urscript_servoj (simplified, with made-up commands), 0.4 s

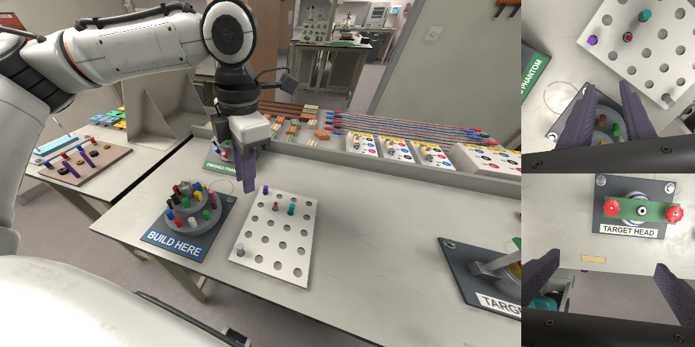R joints 132 67 -94 111 -60 116 -129, 337 -324 203, 0 0 -100, 0 -100 0, 128. L joints 110 43 -88 113 110 -98 31, 388 162 103, 0 0 -100, -66 -75 0, 31. Torso joints 306. Base. Head 21 43. Camera 147 30 380, 68 27 -68, 36 -93 0
right: servoj([2.3001, 1.1686, -1.6338, 1.9400, -1.0524, 2.0189, -2.2589])
right: rq_move(0)
left: servoj([1.9175, 0.7432, -1.5442, 1.9639, 1.9113, -1.7131, 0.5330])
left: rq_move(194)
set_torso([0.306])
set_base([0.000, 0.000, 0.0000])
set_head([0.3723, 0.7508])

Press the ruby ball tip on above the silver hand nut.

right: servoj([2.2989, 1.1702, -1.6344, 1.9433, -1.0529, 2.0162, -2.2578])
left: servoj([1.8803, 0.5530, -1.6047, 1.8703, 1.8629, -1.6124, 0.8851])
set_torso([0.307])
set_base([0.000, 0.000, 0.0001])
